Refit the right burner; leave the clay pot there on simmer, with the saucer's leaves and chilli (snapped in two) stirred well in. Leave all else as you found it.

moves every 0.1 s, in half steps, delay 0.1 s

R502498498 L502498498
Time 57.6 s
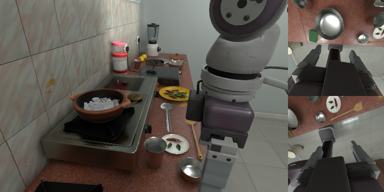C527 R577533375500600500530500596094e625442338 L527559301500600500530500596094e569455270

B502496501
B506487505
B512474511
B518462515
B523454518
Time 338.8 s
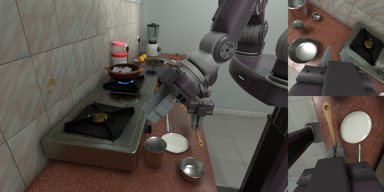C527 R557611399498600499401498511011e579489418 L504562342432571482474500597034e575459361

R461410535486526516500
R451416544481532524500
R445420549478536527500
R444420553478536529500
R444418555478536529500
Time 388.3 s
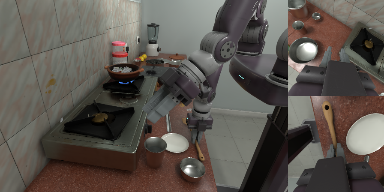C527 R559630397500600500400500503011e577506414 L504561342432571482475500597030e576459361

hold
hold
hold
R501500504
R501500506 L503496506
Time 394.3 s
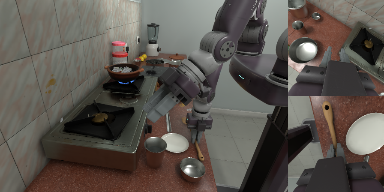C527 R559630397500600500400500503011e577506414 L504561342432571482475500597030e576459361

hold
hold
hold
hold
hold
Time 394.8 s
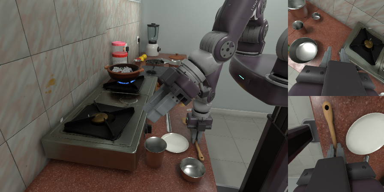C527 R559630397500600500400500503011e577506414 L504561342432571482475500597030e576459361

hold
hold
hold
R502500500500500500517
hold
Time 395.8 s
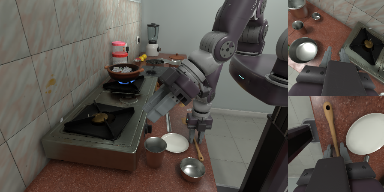C527 R559629397500600500400500503028e577505414 L504561342432571482475500597030e576459361

R507454519500522500503
R512472532500536500500
R516486545500552500500 L502498502
R519496553500562500500
R521500553500564500500
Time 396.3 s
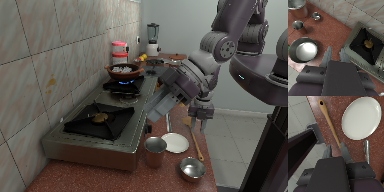C527 R561619404500600500404500529031e578495418 L504561342432571482475500597030e576459361

R521500553502564500500
R521498553502564500500
R519498553500566500500
R519498553500566500500
R519500553500564500500
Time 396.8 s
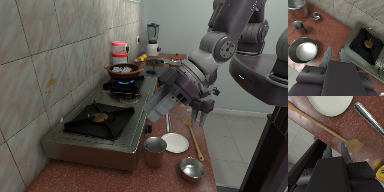C527 R566619418499600500438500578031e577492425 L504561342432571482475500597030e576459361

R519500551500564500500
R519498549500564500500
R519498549500564500500
R519500549500562500500
R518502545500558498500
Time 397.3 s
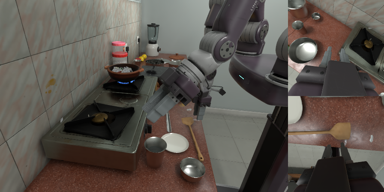C527 R570619430499600500488500599031e577491434 L504561342432571482475500597030e576459361

R515512534500546500500
R509528519500526500500
R505532509500512500500
R504518503
hold
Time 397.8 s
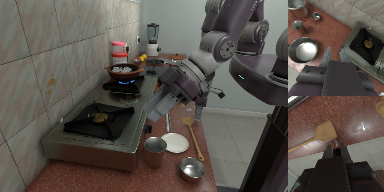C527 R573624438500600500529500596031e575496439 L504561342432571482475500597030e576459361

R502498500
hold
hold
hold
hold
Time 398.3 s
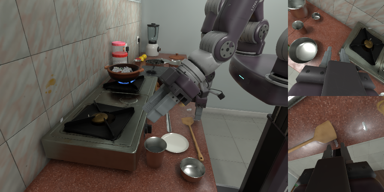C527 R573624438500600500529500596031e575497439 L504561342432571482475500597030e576459361

hold
hold
hold
hold
hold
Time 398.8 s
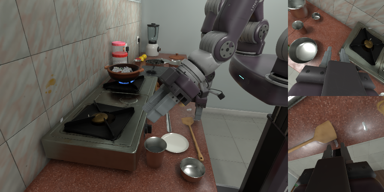C527 R573624438500600500529500596031e575497439 L504561342432571482475500597030e576459361

hold
hold
hold
hold
hold
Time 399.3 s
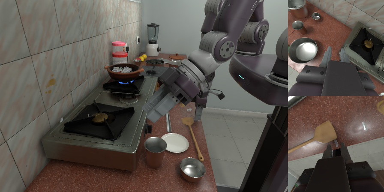C527 R573624438500600500529500596031e575497439 L504561342432571482475500597030e576459361

hold
hold
hold
hold
hold
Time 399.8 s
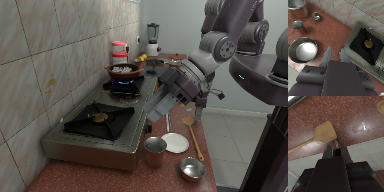C527 R573624438500600500529500596031e575497439 L504561342432571482475500597030e576459361

hold
hold
hold
hold
hold
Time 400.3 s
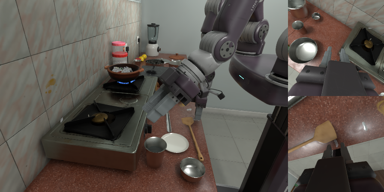C527 R573624438500600500529500596031e575497439 L504561342432571482475500597030e576459361

hold
hold
hold
hold
hold
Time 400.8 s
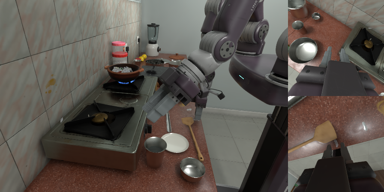C527 R573624438500600500529500596031e575497439 L504561342432571482475500597030e576459361

hold
hold
hold
hold
hold
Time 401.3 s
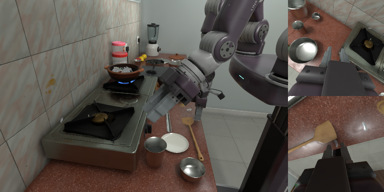C527 R573624438500600500529500596031e575497439 L504561342432571482475500597030e576459361

hold
hold
R499512504500500500497
R499524508500502500496
R499524506
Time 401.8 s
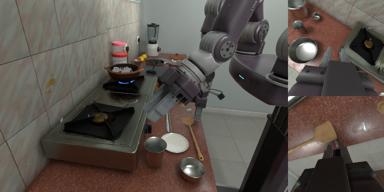C527 R573625438500600500529500596028e575498439 L504561342432571482475500597030e576459361

R500516502500500500500
R500510500
R504508503
R504506503
R504506503500500500497
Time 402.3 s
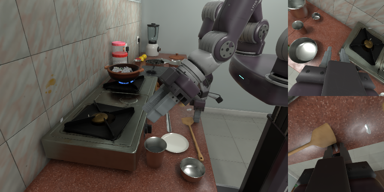C527 R573630439500600500529500596026e573502439 L504561342432571482475500597030e576459361

R504506503500500500496
hold
R502506500502500500497
hold
R502506500500500500497
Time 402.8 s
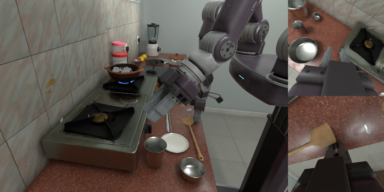C527 R573630439500600500529500596020e573502439 L504561342432571482475500597030e576459361

hold
R502506502500500500497
hold
R503506505500500500497
hold
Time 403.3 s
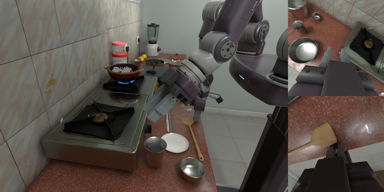C527 R573630439500600500529500596013e573502439 L504561342432571482475500597030e576459361

R503506505502500500497
hold
hold
R502504502
R502502502500500500500
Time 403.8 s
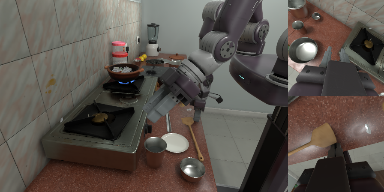C527 R573630439500600500529500596007e574502439 L504561342432571482475500597030e576459361

R502500500
R502494500500500500505
R502488500
R502482500500500500497
R502474500
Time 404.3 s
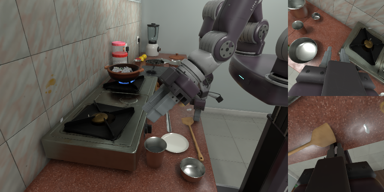C527 R573629439500600501530499596011e574501439 L504561342432571482475500597030e576459361

R502470500500500500503
R502474500
R504484503
hold
hold
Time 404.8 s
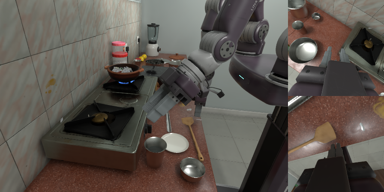C527 R573622439500600501529499596006e575495440 L504561342432571482475500597030e576459361

hold
hold
hold
hold
hold
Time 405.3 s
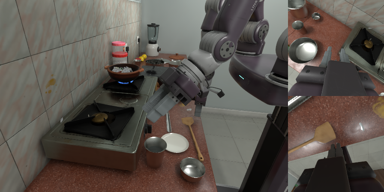C527 R573622439500600501530499596006e575495440 L504561342432571482475500597030e576459361

hold
hold
hold
hold
hold
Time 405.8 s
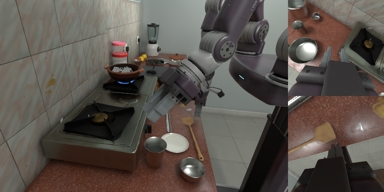C527 R573622439500600501530499596006e575495440 L504561342432571482475500597030e576459361

hold
hold
hold
hold
hold
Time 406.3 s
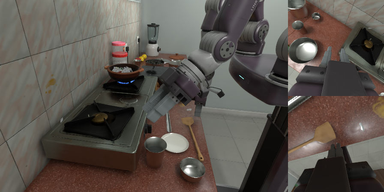C527 R573622439500600501529499596006e575495440 L504561342432571482475500597030e576459361

hold
hold
hold
hold
hold
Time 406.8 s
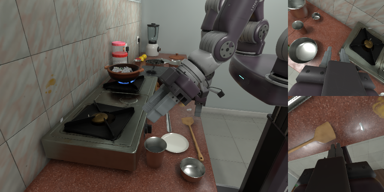C527 R573622439500600501529499596006e575495440 L504561342432571482475500597030e576459361

hold
hold
hold
hold
hold
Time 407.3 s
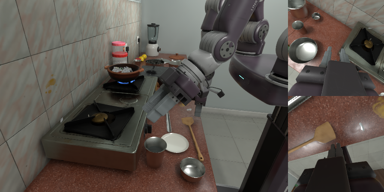C527 R573622439500600501529499596006e575495440 L504561342432571482475500597030e576459361

hold
hold
hold
hold
hold
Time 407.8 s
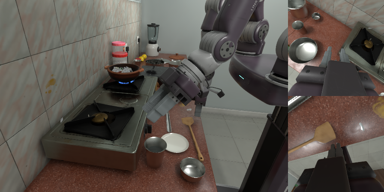C527 R573622439500600501529499596006e575495440 L504561342432571482475500597030e576459361

hold
hold
hold
hold
hold
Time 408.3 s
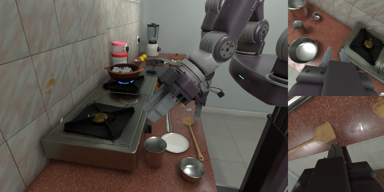C527 R573622439500600501529499596006e575495440 L504561342432571482475500597030e576459361

hold
hold
hold
hold
hold
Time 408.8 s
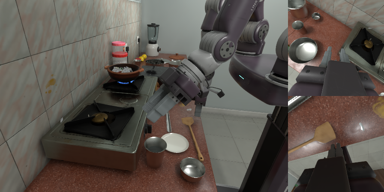C527 R573622439500600501529499596006e575495440 L504561342432571482475500597030e576459361

hold
hold
hold
hold
hold
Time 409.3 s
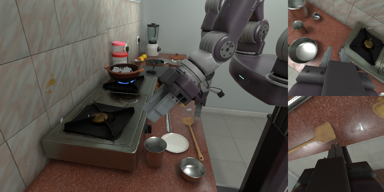C527 R573622439500600501529499596006e575495440 L504561342432571482475500597030e576459361

hold
hold
hold
hold
hold
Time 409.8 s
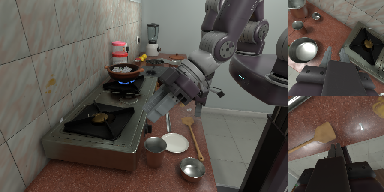C527 R573622439500600501529499596006e575495440 L504561342432571482475500597030e576459361

hold
hold
hold
hold
hold
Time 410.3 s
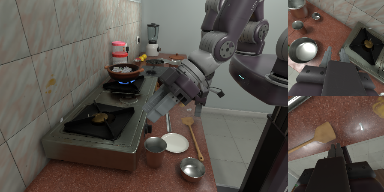C527 R573622439500600501529499596006e575495440 L504561342432571482475500597030e576459361

hold
hold
hold
hold
hold
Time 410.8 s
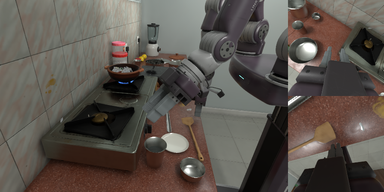C527 R573622439500600501529499596006e575495440 L504561342432571482475500597030e576459361

hold
hold
hold
hold
hold
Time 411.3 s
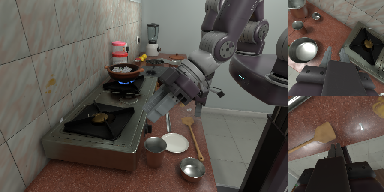C527 R573622439500600501529499596006e575495440 L504561342432571482475500597030e576459361

hold
hold
hold
hold
hold
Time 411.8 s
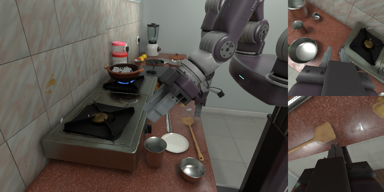C527 R573622439500600501529499596006e575495440 L504561342432571482475500597030e576459361

hold
hold
hold
hold
hold
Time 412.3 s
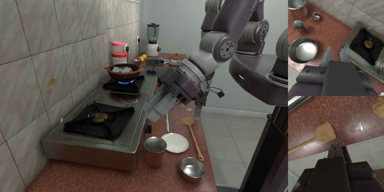C527 R573622439500600501529499596006e575495440 L504561342432571482475500597030e576459361

hold
hold
hold
hold
hold
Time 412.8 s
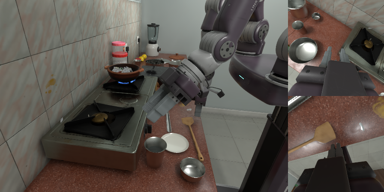C527 R573622439500600501529499596006e575495440 L504561342432571482475500597030e576459361

hold
hold
hold
hold
hold
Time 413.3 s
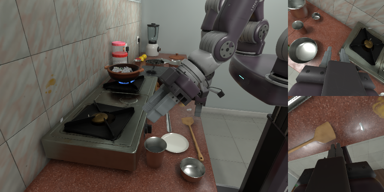C527 R573622439500600501529499596006e575495440 L504561342432571482475500597030e576459361

hold
hold
hold
hold
hold
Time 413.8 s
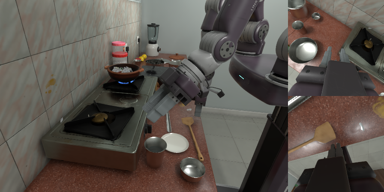C527 R573622439500600501529499596006e575495440 L504561342432571482475500597030e576459361

hold
hold
hold
hold
hold
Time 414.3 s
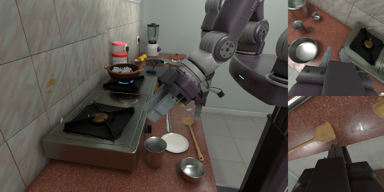C527 R573622439500600501529499596006e575495440 L504561342432571482475500597030e576459361

hold
hold
hold
hold
hold
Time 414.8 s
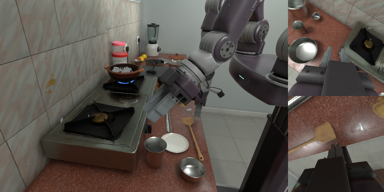C527 R573622439500600501529499596006e575495440 L504561342432571482475500597030e576459361

hold
hold
hold
hold
hold
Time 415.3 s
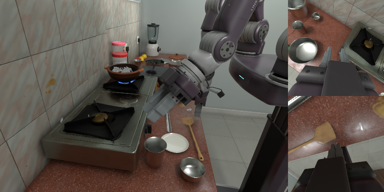C527 R573622439500600501529499596006e575495440 L504561342432571482475500597030e576459361

hold
hold
hold
hold
hold
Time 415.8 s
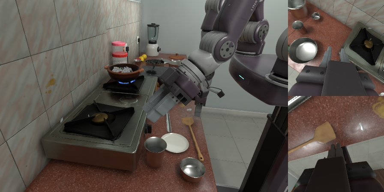C527 R573622439500600501529499596006e575495440 L504561342432571482475500597030e576459361

hold
hold
hold
hold
hold
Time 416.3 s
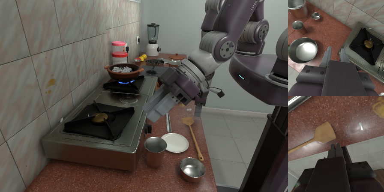C527 R573622439500600501529499596006e575495440 L504561342432571482475500597030e576459361

hold
hold
hold
hold
hold
